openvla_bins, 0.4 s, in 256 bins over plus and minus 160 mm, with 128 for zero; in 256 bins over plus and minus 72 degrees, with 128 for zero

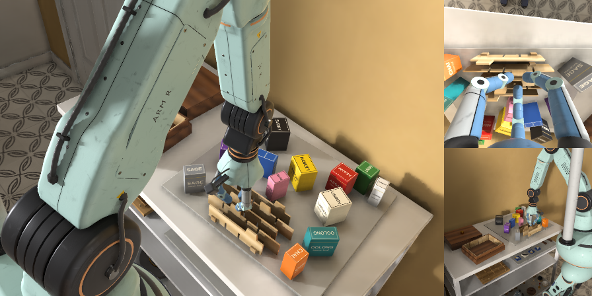R 33 114 917, -5 70 71, -31 -68 66, 19, tips 0 -17 146, 15 9 146, -15 8 146. Base. Camera 824, 5 -71 -71

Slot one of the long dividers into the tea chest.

128 131 132 128 128 128 33 128 128 128 128 128 128 128 128 128 128 128 128
